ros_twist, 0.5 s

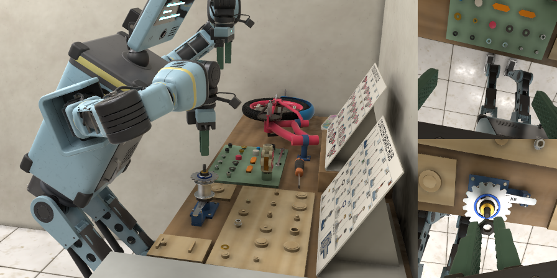R 391 -196 185, 0 1 -100, 38 -92 0, 16. L 354 213 354, 0 0 -100, 0 -100 0, 110. Base. Camera 715 -1389 627, -24 92 -32, 97 25 -1

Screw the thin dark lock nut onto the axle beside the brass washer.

right_twist: {linear: {x: -0.003, y: 0.001, z: -0.054}, angular: {x: 0.00, y: 0.00, z: 0.01}}
right_gripper: {position: 0.000}
left_twist: {linear: {x: 0.000, y: 0.000, z: 0.000}, angular: {x: 0.00, y: 0.00, z: 0.00}}
left_gripper: {position: 0.110}
cmd_vel: {linear: {x: 0.000, y: 0.000}, angular: {z: 0.000}}
